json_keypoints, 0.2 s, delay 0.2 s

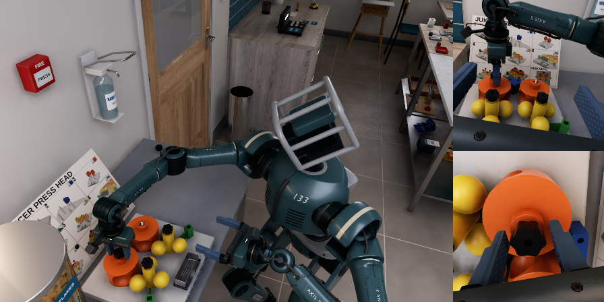R 611 -207 135, -2 -2 -100, 67 -74 0, 46. L 400 -3 301, 48 -87 -7, -87 -48 -7, 110. Base. Camera 741 500 1078, -47 -63 -62, -82 57 4
{"right": {"points": [613.5, -204.8, 254.5, 589.2, -182.7, 134.4, 633.3, -231.9, 134.6]}, "left": {"points": [341.9, 101.8, 309.8, 343.1, -34.1, 296.7, 456.8, 28.2, 306.2]}, "base": [0.0, 0.0, 0.000]}

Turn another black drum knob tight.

{"right": {"points": [613.8, -204.4, 254.3, 578.7, -212.2, 135.2, 644.1, -203.2, 133.6]}, "base": [0.0, 0.3, 0.000]}
